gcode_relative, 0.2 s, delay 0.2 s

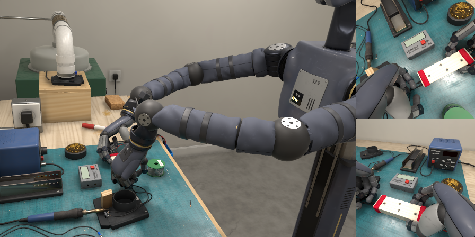R 688 -103 20, -1 59 -81, 100 2 0, 30, tips 16 23 124, 24 68 125, 6 68 125, -10 42 56, -22 41 51. L 662 16 20, -41 -21 -89, -91 -2 42, 6, tips 17 -32 106, 18 -62 108, 7 -44 74, -10 -40 66, -21 -39 60. Camera 860 745 533, -36 -85 -39, -93 35 9

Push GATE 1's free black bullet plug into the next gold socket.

T1 G91 G1 X0.0 Y0.0 Z0.0 A0.0 B0.0 C0.0 S15.3
T2 G91 G1 X-0.2 Y-2.0 Z-2.3 A0.0 B0.0 C-0.2 S5.8
